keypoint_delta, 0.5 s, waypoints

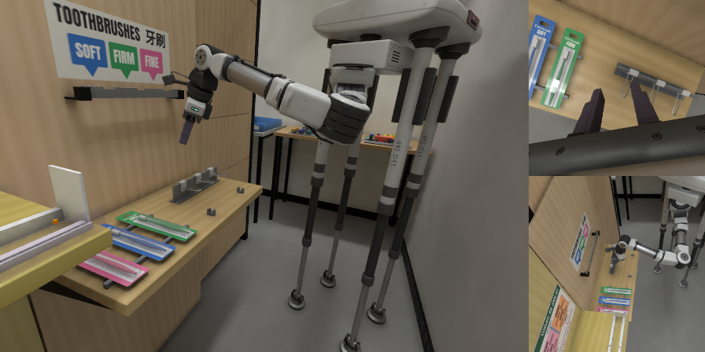R -223 148 718, -37 92 13, -20 -21 96, 36. Base. Camera 1120, 2 33 94, 100 -7 0

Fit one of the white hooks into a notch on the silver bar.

R518641550462484507525509504 B500500500
